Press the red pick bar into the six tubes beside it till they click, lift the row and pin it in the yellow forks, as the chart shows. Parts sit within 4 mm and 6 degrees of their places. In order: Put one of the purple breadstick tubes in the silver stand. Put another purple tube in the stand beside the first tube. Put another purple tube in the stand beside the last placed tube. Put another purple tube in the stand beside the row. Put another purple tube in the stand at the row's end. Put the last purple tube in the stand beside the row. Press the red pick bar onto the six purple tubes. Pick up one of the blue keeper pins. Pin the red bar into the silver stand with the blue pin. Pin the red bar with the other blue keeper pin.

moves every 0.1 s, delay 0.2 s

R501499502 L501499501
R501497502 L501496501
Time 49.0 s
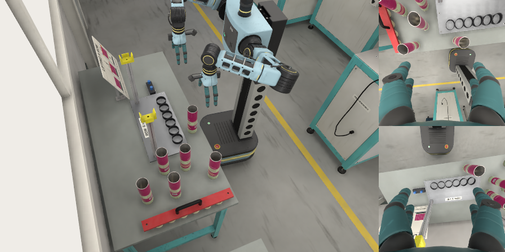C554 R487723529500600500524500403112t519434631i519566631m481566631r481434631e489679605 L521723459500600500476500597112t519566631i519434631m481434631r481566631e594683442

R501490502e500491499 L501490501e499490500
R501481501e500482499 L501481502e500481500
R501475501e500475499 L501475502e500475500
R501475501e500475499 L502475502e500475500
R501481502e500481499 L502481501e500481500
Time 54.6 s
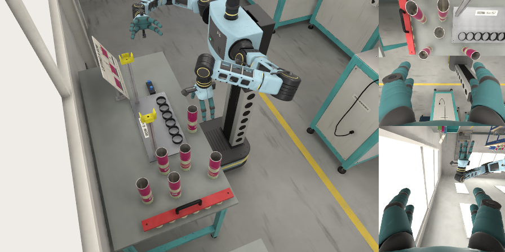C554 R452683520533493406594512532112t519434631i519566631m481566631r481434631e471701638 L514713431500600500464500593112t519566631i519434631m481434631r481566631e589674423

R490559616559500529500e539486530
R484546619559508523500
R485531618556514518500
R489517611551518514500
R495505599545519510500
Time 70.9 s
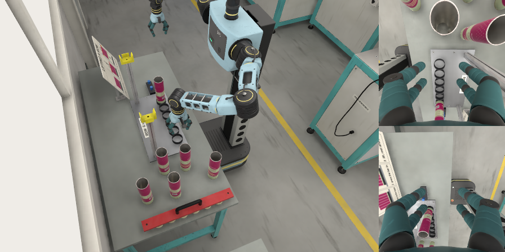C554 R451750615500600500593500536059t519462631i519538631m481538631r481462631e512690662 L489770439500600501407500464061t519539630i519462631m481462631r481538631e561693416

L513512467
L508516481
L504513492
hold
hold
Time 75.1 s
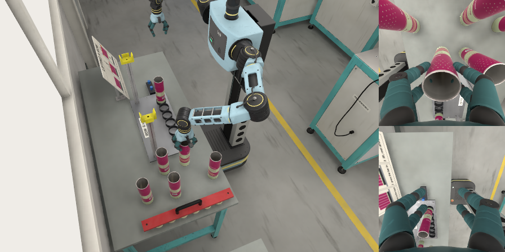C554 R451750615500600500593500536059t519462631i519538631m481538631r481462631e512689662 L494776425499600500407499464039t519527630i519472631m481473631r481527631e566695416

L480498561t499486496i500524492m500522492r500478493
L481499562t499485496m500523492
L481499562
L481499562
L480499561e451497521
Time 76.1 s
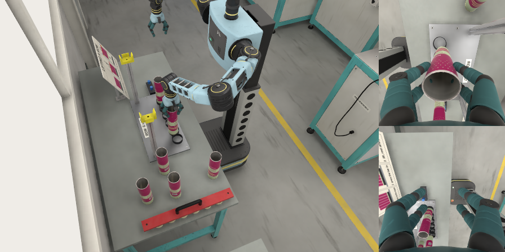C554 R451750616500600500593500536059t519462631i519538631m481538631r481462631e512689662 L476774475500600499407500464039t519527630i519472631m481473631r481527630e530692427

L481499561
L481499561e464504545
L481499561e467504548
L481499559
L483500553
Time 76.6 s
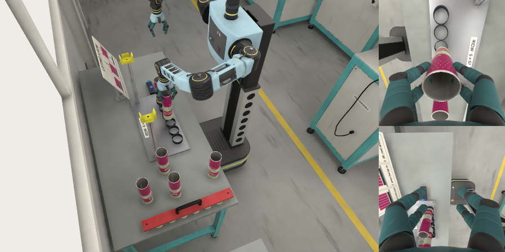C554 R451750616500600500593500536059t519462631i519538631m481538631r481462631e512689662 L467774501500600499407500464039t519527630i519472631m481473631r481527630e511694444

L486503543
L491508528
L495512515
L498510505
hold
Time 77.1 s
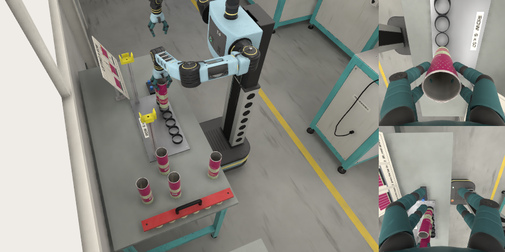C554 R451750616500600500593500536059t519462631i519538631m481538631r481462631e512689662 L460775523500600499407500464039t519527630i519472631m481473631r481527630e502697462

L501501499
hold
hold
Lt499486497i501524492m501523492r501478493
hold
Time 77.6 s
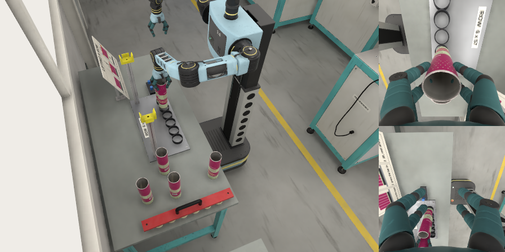C554 R451750616500600500593500536059t519462631i519538631m481538631r481462631e512689662 L459777524499600500407499464039t519527630i519472631m481473631r481527630e501699464

Li501524492m501523492r501478493
L502499498
Li501524492m501523492r501478493
Li501524492m501523492r501478493
Li501524492m501523492r501478493
Li501524492m501522492r501478493
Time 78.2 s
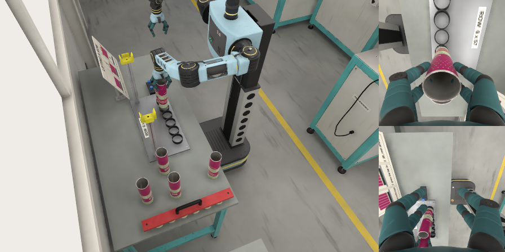C554 R451750616500600500593500536059t519462631i519538631m481538631r481462631e512689662 L459777524499600500407499464039t519528630i519472631m481473631r481527631e501699464

Li501524492m501522492r501478493
L502503500i501523492m501522492r501478493
L503509500i501523492m501522493r501478493
L503515500i501524492m501522493r501478493
L503519500i501524492m501522493r501478493
L502518500i501524492m501522493r501478493
L501516500i501524492m501522493r501478493
L502512500t500493498i501512497m501512497r501489497
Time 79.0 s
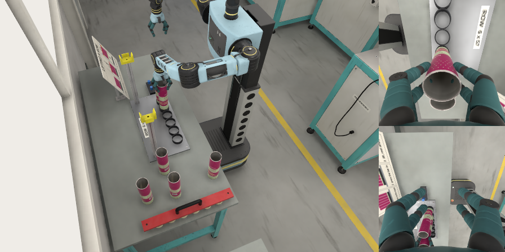C554 R451750616500600500593500536059t519462631i519538631m481538631r481462631e512689662 L460782524500600500407500464039t519528630i519472631m481473630r481527631e501701464

L501508499t500499500i500499500m500499500r500499500
L501499499t500502500i500498500m500498500r500502500
L501486499t500504500i500496500m500496500r500504500
L502471498t500510500i500492500m500491500r500510500
L502460496t500511500i500491500m500490500r500511500
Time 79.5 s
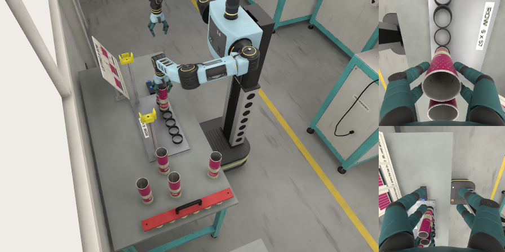C554 R451750616500600500593500536059t519462631i519538631m481538631r481462631e512689662 L460787524500600500407499464043t519529631i519470631m481471631r481528631e501704465

L505459487t500506500i500493500m500493500r500508500
L507468474i500497500r500503500
L511479459
L513490447
L515495439
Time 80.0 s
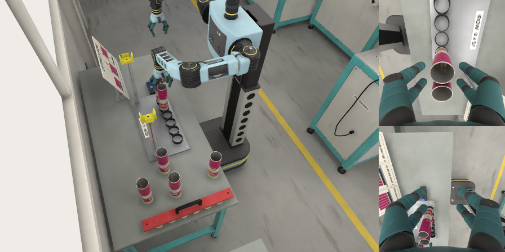C554 R451750616500600500593500536059t519462631i519538631m481538631r481462631e512689662 L460773521499600500407499464061t519539631i519461631m481462631r481539631e503696459

L516498435
L517499435e534492457
L517499435
L517499435
L517499434
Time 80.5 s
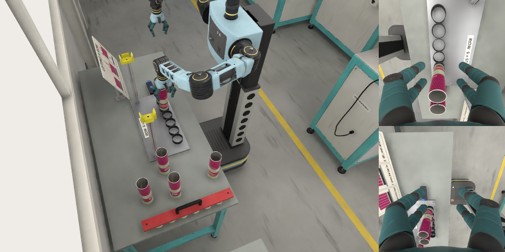C554 R451750615500600500593500536059t519462631i519538631m481538631r481462631e512689662 L466770496499600500407499464061t519539630i519461631m481462631r481538631e515693440

L517499434
L516499434
L517499435500500499500
L517499435
L516499435e537499485
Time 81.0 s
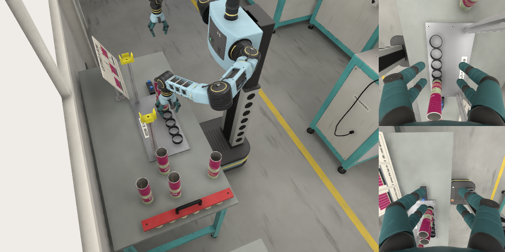C554 R451750616500600500593500536059t519462631i519538631m481538631r481462631e512690662 L473769469499600501407499464061t519539630i519461631m481462631r481538631e533692425

L515499435
L509499436
L501500436
L489500438
L478500441
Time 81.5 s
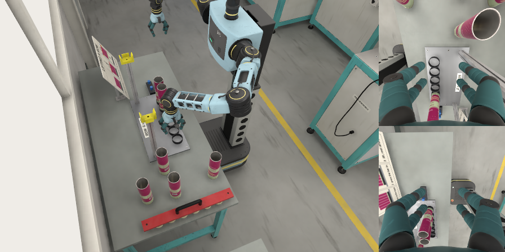C554 R451750615500600500593500536059t519462631i519538631m481538631r481462631e512689662 L479769441499600501407500464061t519539630i519461631m481462631r481538631e550692418

L470502451
L468506464
L473511478
L483516489
L492515497
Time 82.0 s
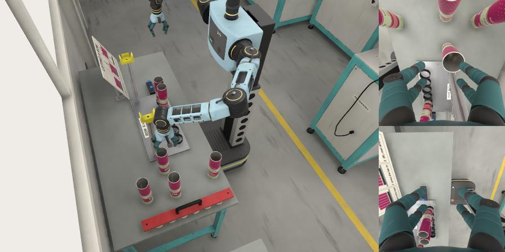C554 R451750615500600500593500536059t519462631i519538631m481538631r481462631e512689662 L471770417500600502407501464061t519539630i519461631m481462631r481538631e544694420

L498510500
L500504501499500500500
L501501501
hold
hold
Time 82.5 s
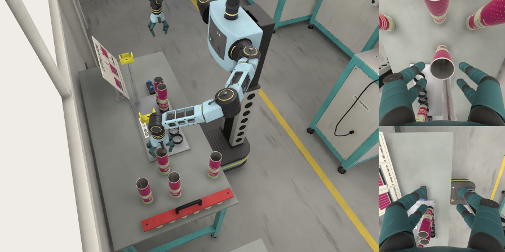C554 R451750615500600500593500536059t519462631i519538631m481538631r481462631e512689662 L466775414500600501407500464061t519539630i519461631m481462631r481538631e539697422

hold
hold
L501499501
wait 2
L501506501
L501514501500499501500t500499500i500501500m500501500r500499500
L502523501t500495500i500507500m500507500r500493500
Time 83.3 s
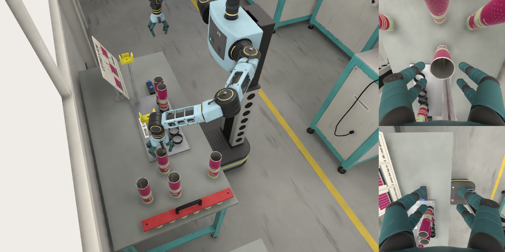C554 R451750615500600500593500536059t519462631i519538631m481538631r481462631e512689662 L466775415500600500407501464061t519539630i519461631m481462631r481538631e539697422

L501527500t500496500i500504500m500504500r500496500
L502527500t500494500i500509500m500509500r500491500
L501523500t500498500i500502500m500501500r500499500
L501516500t500497500i500505500m500505500r500495500
L501510500t500500501i500499500m500498500r500502500
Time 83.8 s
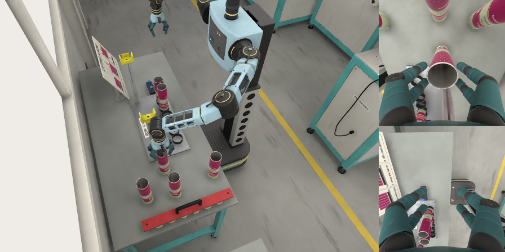C554 R451750615500600500593500536059t519462631i519538631m481538631r481462631e512689662 L466784415500600501407500463052t519534631i519466631m481466631r481534631e537701423

L501505500
Li500498500r500502500
hold
Lt500495499i500505500m500505500r500495500
Li500505500m500505500
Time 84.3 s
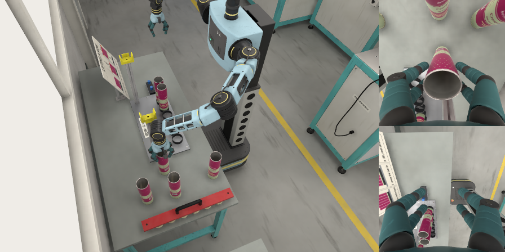C554 R451750615500600500593500536059t519462631i519538631m481538631r481462631e512689662 L466789415500600500407500463049t519533631i519468631m481467631r481533631e536703424

L502499500t500495500i500505500
Lt500501500i500499500m500505500r500496500
Lt500491498i500515497m500514497r500486497
Lt500481494i500529490m500527491r500473491
L501498500t500475491i500538484m500535485r500465485
L501489500t500478493i500534486m500531487r500468487
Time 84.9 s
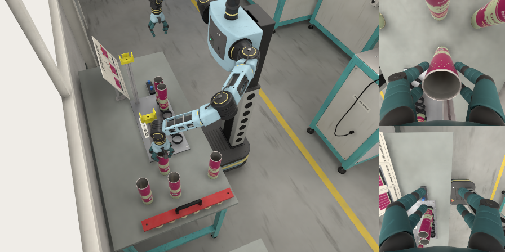C554 R451750615500600500593500536059t519462631i519538631m481538631r481462631e512689662 L466789415500600500407500463044t519530631i519470631m481472631r481528631e536703424

L501478500t499480494i500531488m500528489r500472489e501486498
L501466500t499482495i500529489m500526490r500474490e505483496
L503461502t499483495i500528490m500525491r500476491e508481495
L510467506t500484496i500527491m500524492r500477492
L519477512m500523492
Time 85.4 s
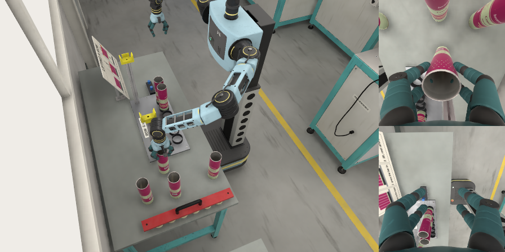C554 R451750615500600500593500536059t519462631i519538631m481538631r481462631e512689662 L466783415499600500407500463040t519528630i519472631m481474630r481526630e537699423

L528489523i500526491
L533495536r500478492
L531498548m500522493r500478493
L525499557t499485496i500526492
L513499562
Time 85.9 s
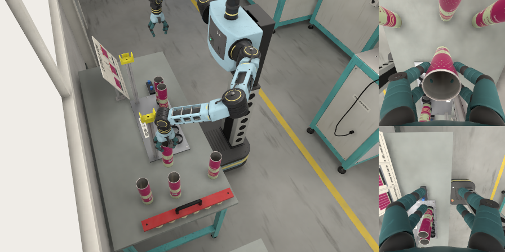C554 R451750615500600500593500536059t519462631i519538631m481538631r481462631e512689662 L474774421499600500407499463040t519528630i519472631m481474630r481526630e547694419

L502500564
L494500565e470496510
L490500565
L489499564
L489499564
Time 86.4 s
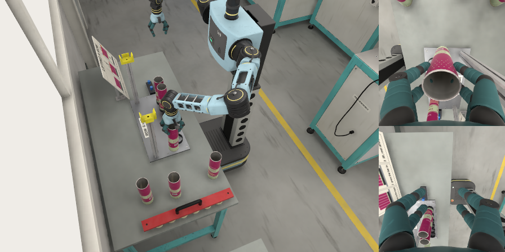C554 R451750615500600500593500536059t519462631i519538631m481538631r481462631e512689662 L478774447499600500407499463040t519528630i519471631m481474630r481526630e545694419

L489499564
L488499564
L488499564
L488499564
L488499563e460502539
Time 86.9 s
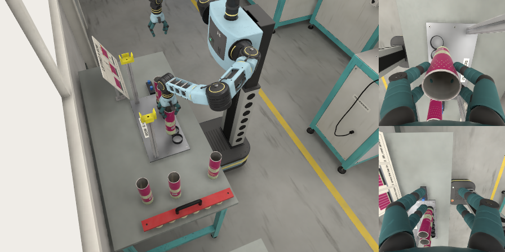C554 R451750616500600500593500536059t519462631i519538631m481538631r481462631e512690662 L473773474500600500407500463040t519528630i519471631m481474630r481526630e528693428

L488499561
L490500555
L492503545
L496508530
L498512516
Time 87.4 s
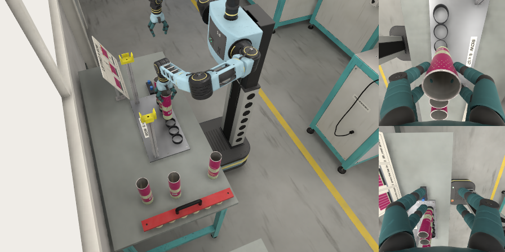C554 R451750616500600500593500536059t519462631i519538631m481538631r481462631e512690662 L467773501500600500407500463040t519528630i519471631m481474630r481526630e511694444

L500510506
hold
hold
hold
hold
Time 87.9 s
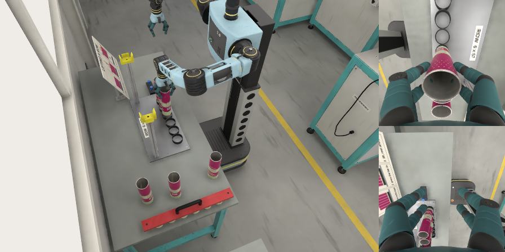C554 R451750616500600500593500536059t519462631i519538631m481538631r481462631e512690662 L465777509500600500407500463040t519528630i519471631m481474630r481526630e507697450

hold
hold
L501500498
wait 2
L502499499
hold
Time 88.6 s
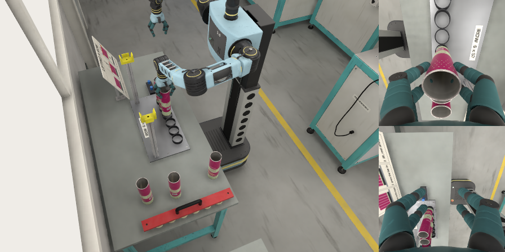C554 R451750616500600500593500536059t519462631i519538631m481538631r481462631e512690662 L465777509500600500407500463040t519528630i519471631m481474630r481526630e507697450

hold
L502505500
L503512501
L503518501
L503520500
L502518500
L502514500t500489498i500520494m500517495r500483495
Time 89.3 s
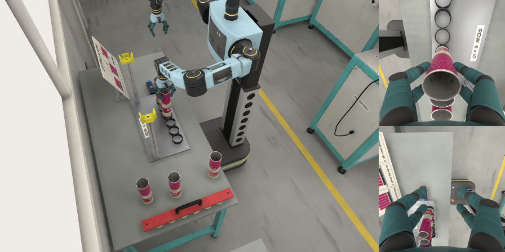C554 R451750616500600500593500536059t519462631i519538631m481538631r481462631e512690662 L465780510500600500407500463040t519528630i519471631m481474630r481526630e507699451

L502510500t500496500i500507499m500506499r500494499
L501504499t500501500i500499500m500499500r500501500
L501492499t500503500i500497500m500497500r500503500
L502479499t500505500i500495500m500495500r500504500
L503465497t500509500i500491500m500489500r500511500
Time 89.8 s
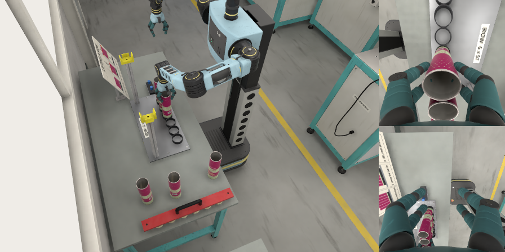C554 R451750616500600500593500536059t519462631i519538631m481538631r481462631e512690662 L465786510500600500407500463043t519529631i519470631m481472631r481527631e507702452

L505458493t499509500r500511500
L512463483t499505500i500495500m500493500r500507500
L520474471t500501500m500498500
L529487458
L534494450e535489461
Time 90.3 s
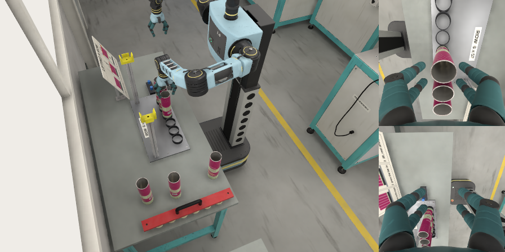C554 R451750616500600500593500536059t519462631i519538631m481538631r481462631e512690662 L467773508499600500407499463061t519539630i519462631m481462631r481538631e509695447

L537499446499500499500
L538499445
L539500444
L539500444
L539501444
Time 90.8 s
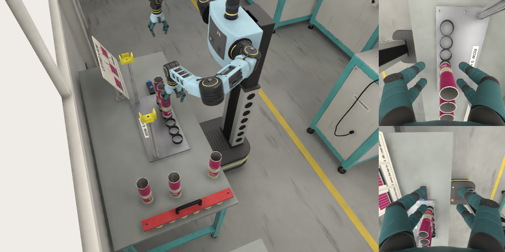C554 R451750615500600500593500536059t519462631i519538631m481538631r481462631e512689662 L480770488499600500407499463061t519539631i519461631m481462631r481538631e525691430

L539501444
L539500444
L539500444
L539500444
L539501444
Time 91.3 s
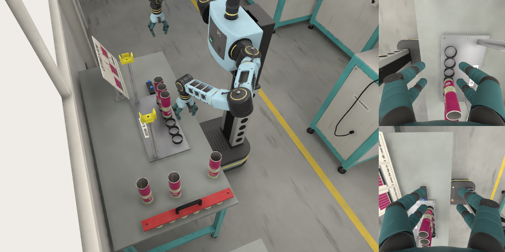C554 R451750616500600500593500536059t519462631i519538631m481538631r481462631e512689662 L496770464499600500407499463061t519539631i519461631m481462631r481538631e553692417

L539501444499501499500
L539500444
L539500445e559515518
L539500445
L539501445
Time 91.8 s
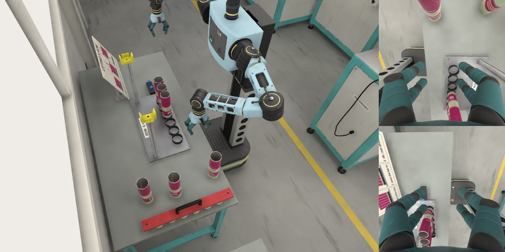C554 R451750615500600500593500536059t519462631i519538631m481538631r481462631e512689662 L512770441499600500407499464061t519539631i519461631m481462631r481538631e584697418

L538501445
L535503451
L529506459e519507513
L520512473
L512516484
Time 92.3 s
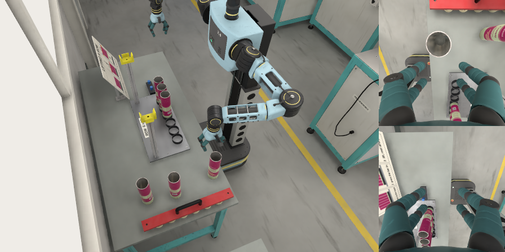C554 R451750615500600500593500536059t519462631i519538631m481538631r481462631e511689662 L528770418499600500407499464061t519539631i519461631m481462631r481538631e603702427

L505513494
hold
hold
hold
hold
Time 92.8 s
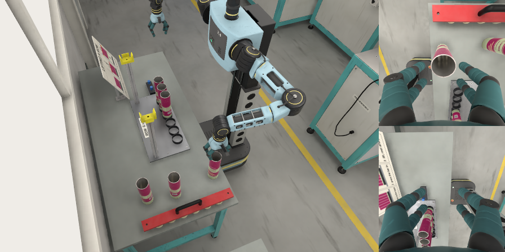C554 R451750615500600500593500536059t519462631i519538631m481538631r481462631e512689662 L533775411500600500407500464061t519539631i519461631m481462631r481538631e605703429

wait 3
L501500501
hold
hold
L501502497
L501505494
L501511494501500500500
L500515497t500499500i500501500m500501500r500499500
L501521499t500495500i500507500m500507500r500493500
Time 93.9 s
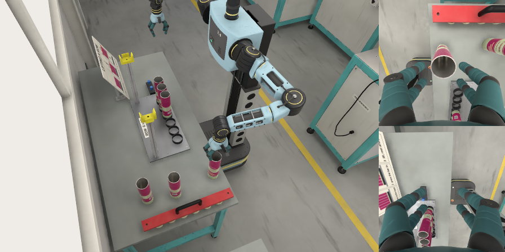C554 R451750615500600500593500536059t519462631i519538631m481538631r481462631e511689662 L533776410500600500407500464061t519539631i519461631m481462631r481538631e605703428

L501524501t500496500i500504500m500503500r500496500
L501524501t500494500i500509499m500509499r500491499
L501521501t500498500i500502500m500501500r500499500
L501515500t500497500i500505500m500506500r500495500
L501509500t500500501i500498501m500498501r500502501
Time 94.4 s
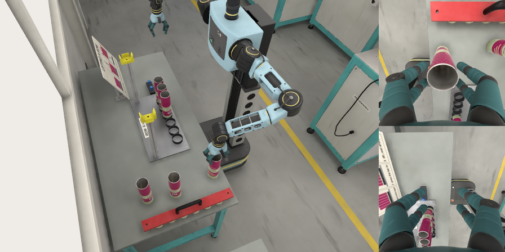C554 R451750615500600500593500536059t519462631i519538631m481538631r481462631e512689662 L533786409500600501407500464050t519533631i519468631m481468631r481532630e601702426

Li500498500
hold
L501500501
Lt500495500i500505500m500505500r500495500
Li500505500
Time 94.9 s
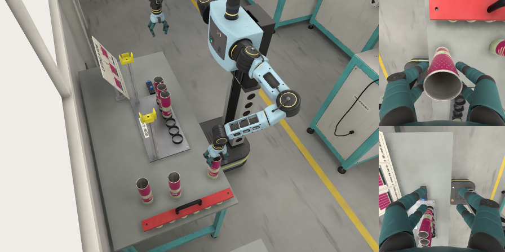C554 R451750615500600500593500536059t519462631i519538631m481538631r481462631e511689662 L533789409500600500407500464050t519533632i519467631m481467631r481533631e601702425

Lt500494500i500505500
Lt500498499i500501499m500502499r500498499
Lt500492498i500512497m500513497r500488497
Lt500485495i500523493m500523493r500478493
L501498500t500484495i500526492m500526492r500475492
L501488500i500522494m500523493r500478493
L500477501t499488497i500520495m500520494r500480495
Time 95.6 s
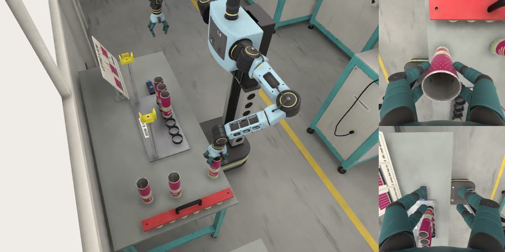C554 R451750615500600500593500536059t519462631i519538631m481538631r481462631e511689662 L533789409500600500407500464038t519527630i519472630m481472631r481527630e601702425

L496465507t499489497i500518495m500519494r500482495
L491461514t499490498i500517496m500517495r500483496
L481468528i500516496r500484496
L472479540t500491498m500516496r500485496
L465490549i500515496
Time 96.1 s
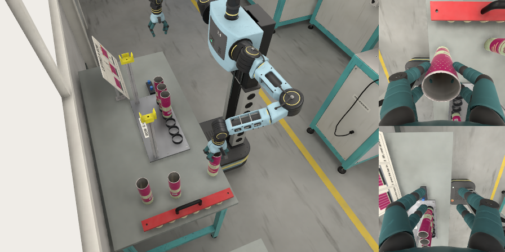C554 R451750615500600500593500536059t519462631i519538631m481538631r481462631e511689662 L531778412500600500407500464038t519527630i519472630m481473631r481527631e603702427

L462496553m500515496r500485496
L462498556
L462499557
L462499557
Re500501500 L461499557t499491498r500486496e433489490
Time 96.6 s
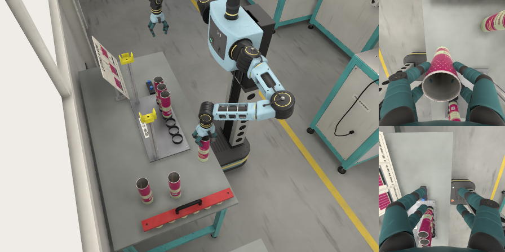C554 R451750615500600500593500536059t519462631i519538631m481538631r481462631e511689662 L517774430500600500407500464038t519527630i519472630m481472631r481527631e590699420

L461499556e429488496
L461499556
L462499556
L461499557
L461499557
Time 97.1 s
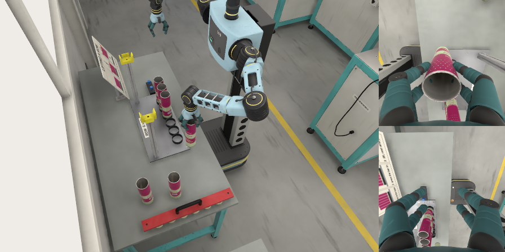C554 R451750615500600500593500536059t519462631i519538631m481538631r481462631e512690662 L500774454501600500407500464039t519527630i519472630m481472631r481527631e562695416

L461499557
L461499556e438499532
L462499555
L465500550
L471502543
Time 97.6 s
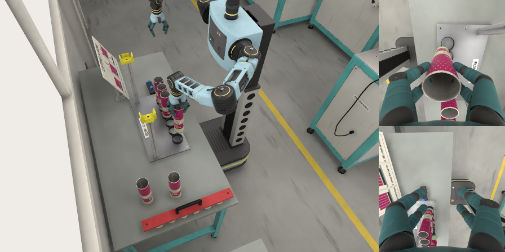C554 R451750615500600500593500536059t519462631i519538631m481538631r481462631e512690662 L483774478501600500407501464039t519527630i519472630m481472631r481527631e533694425

L481507529
L490512516
L496511506
hold
hold
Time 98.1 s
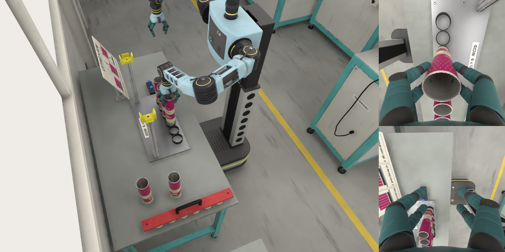C554 R451750616500600500593500536059t519462631i519538631m481538631r481462631e512690662 L471776494501600500407501464039t519527630i519472630m481472631r481527631e517696437

hold
hold
L501505499
L501511499
L501518499
L501520500
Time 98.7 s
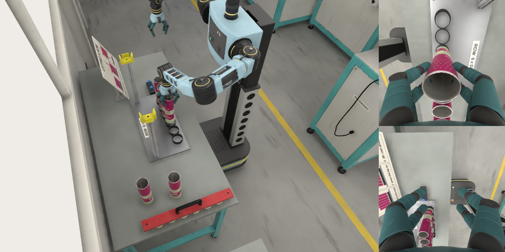C554 R451750616500600500593500536059t519462631i519538631m481538631r481462631e512690662 L471778495500600500407500464039t519527630i519472630m481472631r481527631e516697438

L501518500
L501514500t500493499i500511498m500512498r500489498
L501510499t500498499i500504499m500504499r500496499
L501504499t500501500i500499500m500499500r500501500
L502493499t500503500i500497500m500497500r500503500
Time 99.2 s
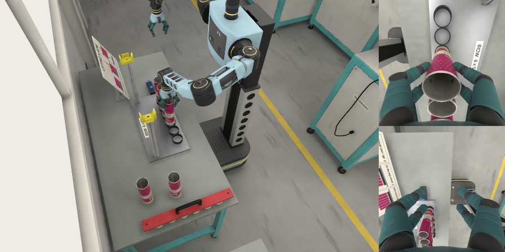C554 R451750616500600500593500536059t519462631i519538631m481538631r481462631e512690662 L471785495500600500407500464039t519527631i519472630m481472631r481527631e515701439

L502479499t500505500i500495500m500495500r500505500
L502465497t500510500i500490500m500490500r500510500
L503458493i500490500r500510500
L507463482i500494500m500494500r500506500e515479485
Re498499500 L511474468t500502500i500498500m500498500e524483480
